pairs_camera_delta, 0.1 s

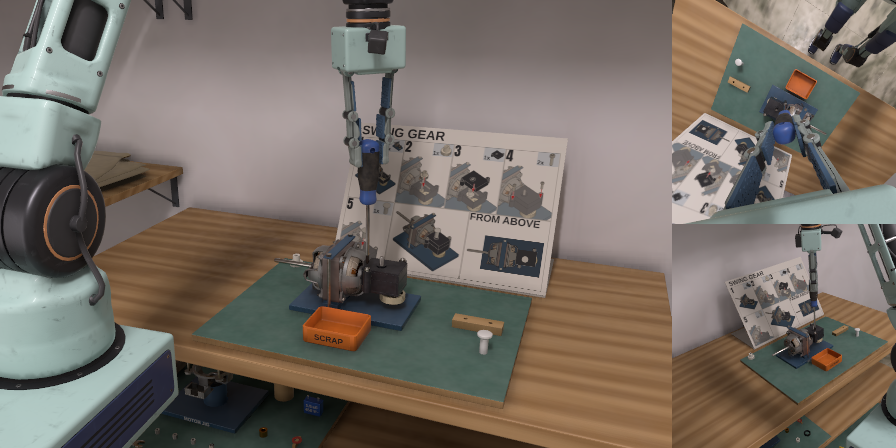R 50 -112 1009, 2 94 33, -93 14 -34, 31. Base. Camera 533, 0 -94 -34

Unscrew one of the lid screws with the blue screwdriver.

position x=-2 y=+3 z=+1 rotation rx=+0.0 ry=+26.3 rz=+9.5 grip=-29 | base forward=+0 left=+0 turn_left=+0.0
